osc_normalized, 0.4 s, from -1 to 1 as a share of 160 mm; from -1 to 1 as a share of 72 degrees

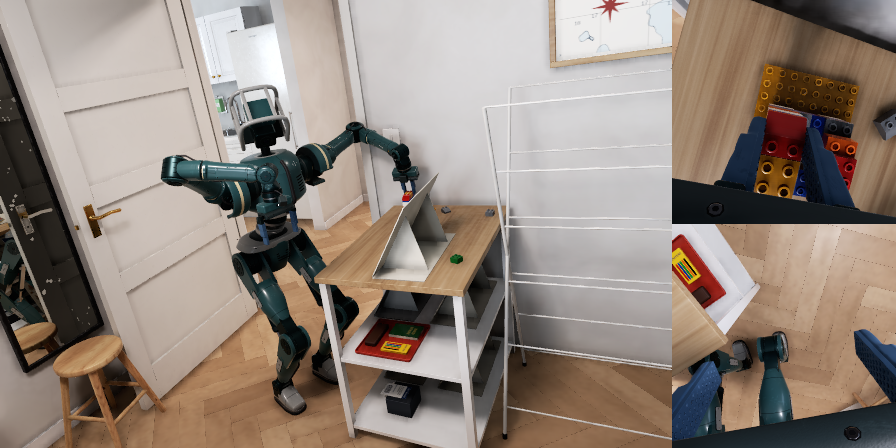R 409 -255 997, 0 0 -100, 0 -100 0, 110. L 267 562 876, -12 28 -95, 91 41 0, 30. Base. Camera 1715 -1081 1531, -73 60 -33, 67 73 -17

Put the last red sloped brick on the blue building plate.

[0.000, 0.000, 0.000, 0.000, 0.000, 0.000, -1.00, 0.000, 0.000, 0.000, 0.000, 0.000, 0.000, 0.25, 0.000, 0.000, 0.000]
